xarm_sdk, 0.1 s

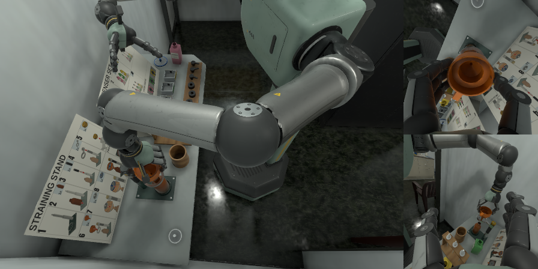R 510 -121 1296, -18 98 -11, 92 21 33, 126, tips 0 -75 145, 23 74 147, 0 74 147, -23 74 147. L 609 163 1113, 1 1 -100, 100 0 1, 79, tips 0 49 145, 23 -42 147, 0 -48 147, -23 -43 147. Base. Camera 500 471 1794, -13 -45 -88, -92 38 -6
right.set_servo_cartesian([510.0, -120.9, 1296.0, 108.4, -69.5, 173.1])
right.set_gripper_position(850)
right.move_thumb(0.0, -75.3, 145.1)
right.move_index(23.0, 73.6, 146.7)
right.move_middle(0.0, 73.6, 146.7)
right.move_ring(-23.0, 73.6, 146.7)
left.set_servo_cartesian([608.8, 163.1, 1112.9, 179.5, -0.7, 90.1])
left.set_gripper_position(529)
left.move_thumb(0.0, 48.6, 145.1)
left.move_index(23.0, -42.5, 146.8)
left.move_middle(0.0, -47.6, 146.7)
left.move_ring(-23.0, -43.5, 146.6)
base.move(0.0, 0.0, 0.0)

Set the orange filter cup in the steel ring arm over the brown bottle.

right.set_servo_cartesian([510.2, -120.9, 1296.0, 108.5, -69.4, 173.0])
left.set_servo_cartesian([609.6, 163.4, 1100.1, 179.4, -0.7, 91.3])
left.set_gripper_position(428)
left.move_thumb(0.0, 24.4, 142.1)
left.move_index(23.0, -32.1, 146.0)
left.move_middle(0.0, -27.9, 145.5)
left.move_ring(-23.0, -30.9, 145.6)
base.move(0.0, 0.1, 0.0)
